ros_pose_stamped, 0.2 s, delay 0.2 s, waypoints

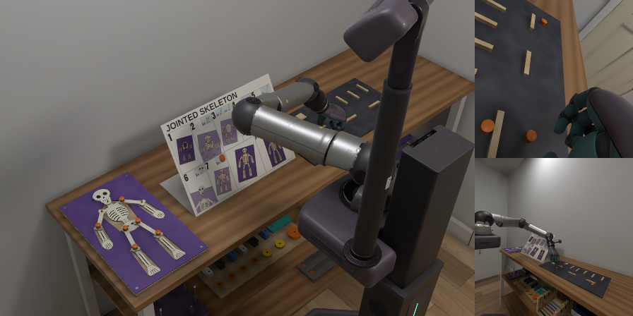R 461 -321 47, 0 1 -100, -37 -93 0, 12, tips 17 28 106, 18 66 108, 6 44 74, -10 40 66, -21 39 59. Base. Camera -569 975 1364, 57 -49 -66, -65 -76 0
pose: {position: {x: 0.4608, y: -0.3212, z: 0.0466}, orientation: {x: -0.982, y: 0.186, z: 0.002, w: 0.003}}
gripper: {position: 0.0121}
thumb: {thumb_x: 0.0171, thumb_y: 0.0277, thumb_z: 0.1064}
index: {index_x: 0.0176, index_y: 0.0661, index_z: 0.1078}
middle: {middle_x: 0.0062, middle_y: 0.0436, middle_z: 0.0740}
ring: {ring_x: -0.0098, ring_y: 0.0405, ring_z: 0.0660}
little: {little_x: -0.0212, little_y: 0.0386, little_z: 0.0593}
base: {forward: 0.0000, left: 0.0000, turn_left: 0.000}

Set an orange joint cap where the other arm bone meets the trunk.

pose: {position: {x: 0.4659, y: -0.3243, z: 0.0446}, orientation: {x: -0.983, y: 0.184, z: 0.000, w: 0.002}}
gripper: {position: 0.0130}
thumb: {thumb_x: 0.0175, thumb_y: 0.0264, thumb_z: 0.1058}
index: {index_x: 0.0173, index_y: 0.0664, index_z: 0.1077}
middle: {middle_x: 0.0064, middle_y: 0.0436, middle_z: 0.0738}
ring: {ring_x: -0.0099, ring_y: 0.0400, ring_z: 0.0655}
little: {little_x: -0.0210, little_y: 0.0386, little_z: 0.0593}
base: {forward: 0.0000, left: -0.0006, turn_left: 0.000}
